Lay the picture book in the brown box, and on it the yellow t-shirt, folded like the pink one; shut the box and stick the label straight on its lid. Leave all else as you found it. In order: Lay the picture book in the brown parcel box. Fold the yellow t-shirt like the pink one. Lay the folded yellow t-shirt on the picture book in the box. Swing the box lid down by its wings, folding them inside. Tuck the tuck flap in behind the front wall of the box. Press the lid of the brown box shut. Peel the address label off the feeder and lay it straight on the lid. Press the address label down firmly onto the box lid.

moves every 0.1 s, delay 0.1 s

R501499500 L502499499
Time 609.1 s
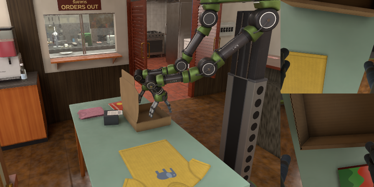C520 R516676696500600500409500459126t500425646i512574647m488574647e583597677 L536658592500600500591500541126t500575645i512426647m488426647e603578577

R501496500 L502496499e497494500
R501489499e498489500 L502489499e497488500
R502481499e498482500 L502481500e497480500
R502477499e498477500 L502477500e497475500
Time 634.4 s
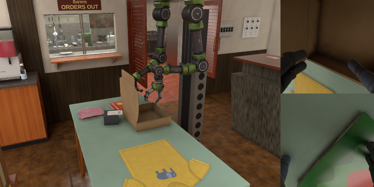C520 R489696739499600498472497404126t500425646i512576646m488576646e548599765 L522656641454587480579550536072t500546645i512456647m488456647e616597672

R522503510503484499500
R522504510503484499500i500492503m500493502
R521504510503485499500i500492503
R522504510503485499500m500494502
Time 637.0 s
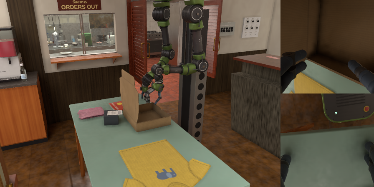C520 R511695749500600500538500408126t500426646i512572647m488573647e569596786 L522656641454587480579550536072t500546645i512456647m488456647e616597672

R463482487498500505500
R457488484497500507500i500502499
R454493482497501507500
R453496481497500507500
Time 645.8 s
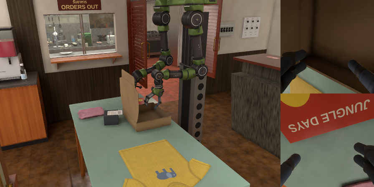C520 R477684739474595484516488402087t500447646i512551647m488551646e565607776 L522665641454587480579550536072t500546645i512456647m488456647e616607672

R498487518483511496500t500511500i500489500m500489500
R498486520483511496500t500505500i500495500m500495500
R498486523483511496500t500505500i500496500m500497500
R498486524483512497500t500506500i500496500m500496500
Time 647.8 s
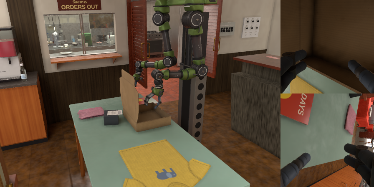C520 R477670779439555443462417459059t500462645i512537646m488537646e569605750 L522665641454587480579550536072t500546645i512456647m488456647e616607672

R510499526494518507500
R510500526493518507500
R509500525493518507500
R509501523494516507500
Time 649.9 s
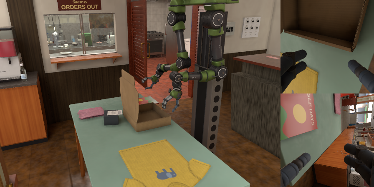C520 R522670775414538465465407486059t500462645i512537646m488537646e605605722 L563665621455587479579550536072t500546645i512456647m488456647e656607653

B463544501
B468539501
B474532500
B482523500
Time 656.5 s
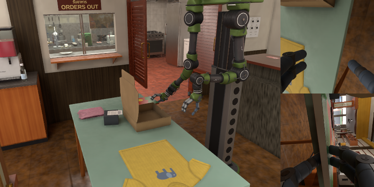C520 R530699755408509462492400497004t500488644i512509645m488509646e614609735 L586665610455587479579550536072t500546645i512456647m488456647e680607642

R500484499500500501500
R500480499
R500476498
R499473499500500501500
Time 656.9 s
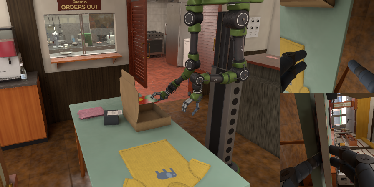C520 R530693755408508462493400497004t500489643i512509646m488509646e618609730 L586665610455587479579550536072t500546645i512456647m488456647e680607642

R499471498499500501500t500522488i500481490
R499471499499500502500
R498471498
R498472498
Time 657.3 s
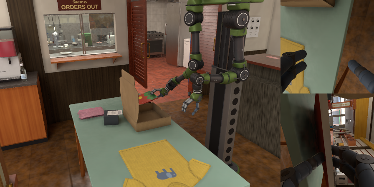C520 R529683754408507462494400497004t500489643i512510646m488509646e623608724 L586665610455587479579550536072t500546645i512456647m488456647e680607642

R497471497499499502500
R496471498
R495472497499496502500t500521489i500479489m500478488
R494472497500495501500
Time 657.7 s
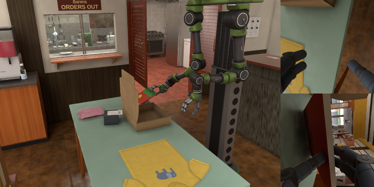C520 R528674754408506461495400498004t500490642i512511646m488511647e626607721 L586665610455587479579550537072t500546645i512456647m488456647e680607642

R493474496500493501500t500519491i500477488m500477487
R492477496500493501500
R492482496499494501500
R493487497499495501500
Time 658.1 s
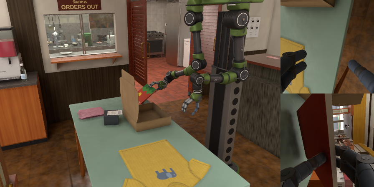C520 R525667752412506454495400497004t500491642i512511647m488511647e627607722 L586665610455587479579550536072t500546645i512456647m488456647e680607642

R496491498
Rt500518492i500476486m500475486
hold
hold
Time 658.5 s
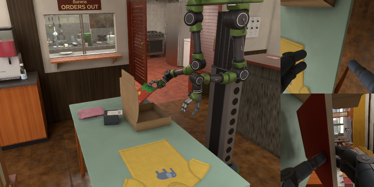C520 R524665751413506452495400497004t500490642i512511647m488511647e626607722 L586665610455587479579550536072t500546645i512456647m488456647e680607642

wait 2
R498495499499497502500t500517493i500475486
R496491498499495502500
R492486497499491502500
R491483495500489501500
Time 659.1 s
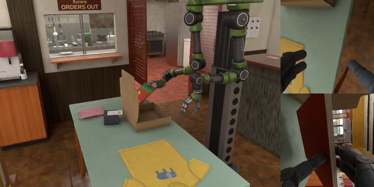C520 R522662751415505447496400498004t500490642i512511647m488511647e625608724 L586665610455587479579550536072t500546645i512456647m488456647e680607642

R488480494500487501500
R486479492499486501500
R485479491499485501500
R484480490499484502500
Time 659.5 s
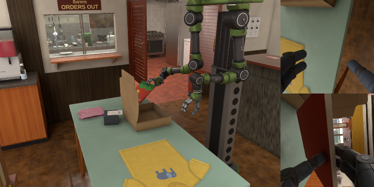C520 R518657748423504436497400497004t500490642i512511647m488511647e620608729 L586665610455587479579550536072t500546645i512456647m488456647e680607642

R484483489499484502500
R484486488499484502500t500516494i500475485
R485489488499484501500
R487491489499484501500
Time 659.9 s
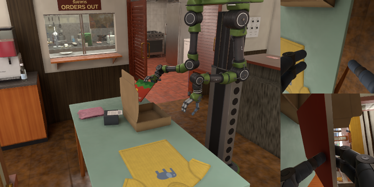C520 R512651743439503421498400497004t500490642i512511647m488511647e612609736 L586665610455587479579550536072t500546645i512456647m488456647e680607642

R488493490500484500500
R489494489500484500500
R489494488500484501500
R489494486499484501500
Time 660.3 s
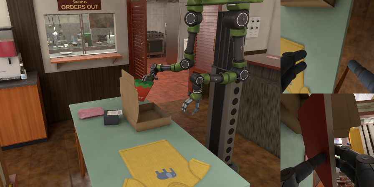C520 R509650740453504412499400497004t500490642i512511647m488511647e603608742 L586665610455587479579550536072t500546645i512456647m488456647e680607642

R489495485499484501500
R489495484499484500500t500516494i500474485m500474485
R490495483500485500500
R490495483500485500500
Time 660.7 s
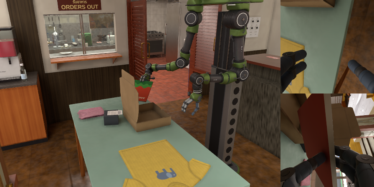C520 R504648734472503404500400497004t500490643i512511647m488510647e593606747 L586665610455587479579550536072t500546645i512456647m488456647e680607642

R491496482500485501500
R491496482499484501500
R492497481499484500500
R492497479500484500500
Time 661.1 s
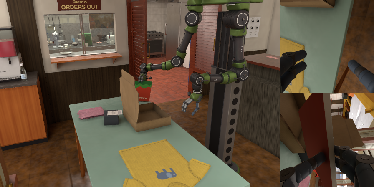C520 R501647728491503400501400497004t500489643i512510646m488510647e582603749 L586665610455587479579550536072t500546645i512456647m488456647e680607642

R491498473500485500500
R491498466501486500500
R492498461501487500500
R494498458501488501500
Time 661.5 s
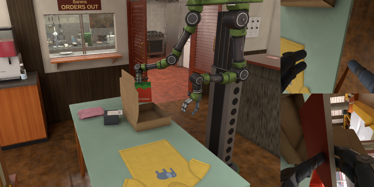C520 R499647719506504400501400496004t500489643i512510646m488510647e572598748 L586665610455587479579550536072t500546645i512456647m488456647e680607642

R496498458500489501500t500516495i500474484
R498499457500490501500
R499499457500490500500
R501499457501490500500
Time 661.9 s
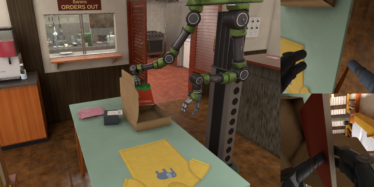C520 R497647704519506402503400495004t500489644i512510646m488510647e566596743 L586665610455587479579550536072t500546645i512456647m488456647e680607642

R503500457501489500500
R506500458501489500500
R510501458501491500500
R513502459501494500500
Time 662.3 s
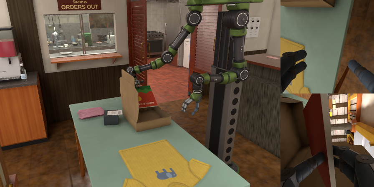C520 R498648690532508406503400493004t500488644i512510646m488510647e561593737 L586665610455587479579550536072t500546645i512456647m488456647e680607642

R515505460501497501500
R515508462500498501500
R515510465500498501500
R514511469
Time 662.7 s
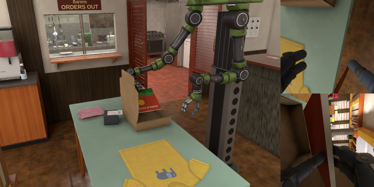C520 R503650676536510407505400492004t500488644i512510646m488510647e564594731 L586665610455587479579550536072t500546645i512456647m488456647e680606642

R511510475501499500500
R509508481
R506505488
hold
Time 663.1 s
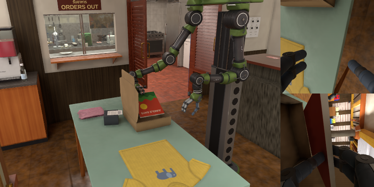C520 R506654667537511408505401490004t500488644i512510646m488509647e565595728 L586665610455587479579550537072t500546645i512456647m488456647e680607642

hold
hold
R501498501499500499500
hold
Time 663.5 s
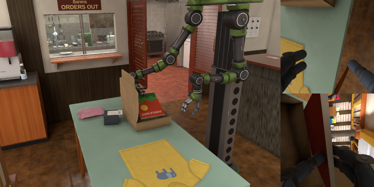C520 R507655667537511408505401490004t500488644i512510646m488509647e565595728 L586665610455587479579550536072t500546645i512456647m488456647e680607642

R502499500
R502501499500500500500
R502504498
R502506498501500501500
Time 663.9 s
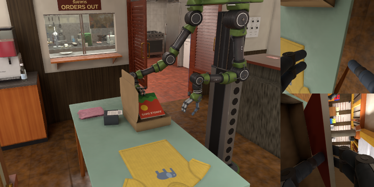C520 R507656666537511408504401490004t500488644i512510646m488509647e564595728 L586665610455587479579550537072t500546645i512456647m488456647e680607642

R502508498501500501500
R503510498502500501500
R503511497502500501500
R502511497502500501500
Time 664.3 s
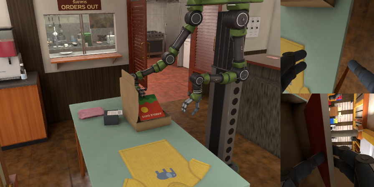C520 R507659666537514408506401487004t500488644i512509646m488509647e563594727 L586665610455587479579550537072t500546645i512456647m488456647e680607642

R502511497502500501500
R502511497503500501500
R503511497503500501500
R503511497503500501500
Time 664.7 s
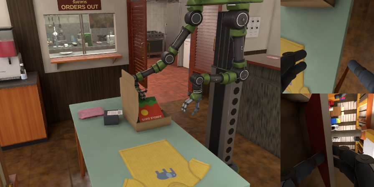C520 R508664664537518409507402483004t500488644i512509646m488509647e562593726 L586665610455587479579550537072t500546645i512456647m488456647e680607642

R503511497503500501500
R503512497503500501500
R502511498503500501500
R502511499505500502500
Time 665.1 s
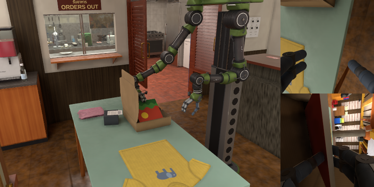C520 R508669663537523410509403479004t500488644i512509646m488509647e560592724 L586665610455587479579550537072t500546645i512456647m488456647e680606642

R501509501506500503500
R501508502507500503500
R500506504508500503500t500519492i500475484m500476485
R499506505508500504500
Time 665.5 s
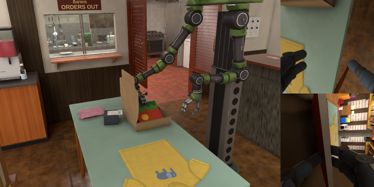C520 R508672664536531412512405471004t500487645i512508645m488508646e562593724 L586665610455587479579550537072t500546645i512456647m488456647e680606642

R499506505509500504500
R499506504509500504500
R500505504509500504500
R500506503509500504500t500521490i500478486m500478487
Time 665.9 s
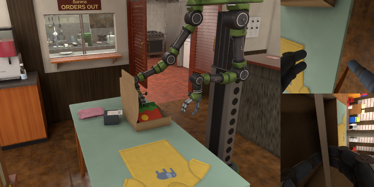C520 R507675666534544417517410459004t500486645i512507644m488507645e565595723 L586665610455587479579550537072t500546645i512456647m488456647e680606642

R500505503508500504500
R500505503509500503500
R500506503509500503500t500523489i500480487m500480488
R500505503509500504500
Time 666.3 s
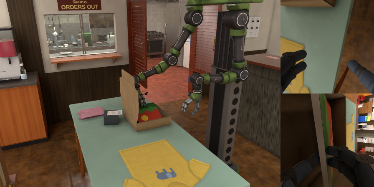C520 R507677667533553421520415451004t500485646i512506643m488506644e567596723 L586665610455587479579550537072t500546645i512456647m488456647e680607642

R500505503509500504500
R500505503509500504500i500481490m500482490
R500505502509500504500
R500505502509500504500
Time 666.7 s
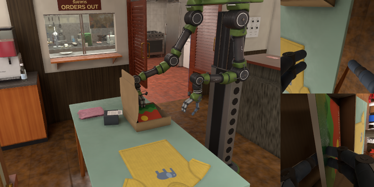C520 R506680668530562427524422443004t500484646i512505642m488505644e570597722 L586665610455587479579550536072t500546645i512456647m488456647e680607642

R500505502509500504500t500526487i500483490
R500505502509500504500
R500505502509500504500t500526487i500483491m500484492
R500504501509500504500
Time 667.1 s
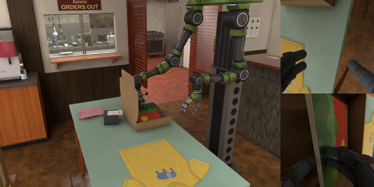C520 R506682668527570434527429436005t500482647i512504642m488505643e571597720 L586665610455587479579550537072t500546645i512456647m488456647e680607642

R500504501508500503500t500528486i500485492
R501503502507500503500
R501503502506500502500
R501502502505500502500t500530485i500485494m500485494
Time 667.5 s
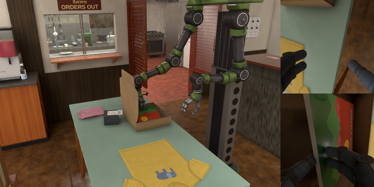C520 R506683669525574438529433431007t500481647i512505641m488505643e572598720 L586665610455587479579550537072t500546645i512456647m488456647e680607642

hold
hold
R501504499507500503500t500524489i500489496m500489496
R502507498511500504500t500508497i500496499m500496499
R502507497513500505500t500499500i500501500m500501500
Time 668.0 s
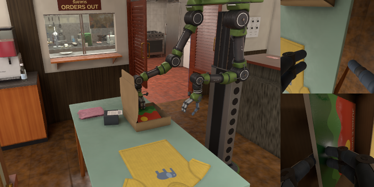C520 R506684669524577441530436429009t500478648i512504641m488505642e572597719 L586665610455587479579550536072t500546645i512456647m488456647e680607642

R502506497514500505500t500500499i500503501m500503501
R502504497513500505500t500500499i500504501m500504501
R502503497512500505500t500500499i500505501m500504501
R502502498510500505500t500494498i500517503m500517503
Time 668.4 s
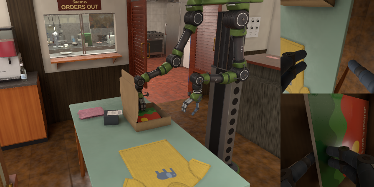C520 R506687668519587454533450420019t500473648i512509642m488510643e573597716 L586665610455587479579550537072t500546645i512456647m488456647e680607642

R502502498509500504500t500486497i500525504m500530503
R501502498509500504500t500478496i500529504m500533502
R501503498509500504500t500481496i500521502m500521501
R502504498508500503500t500490498m500509500
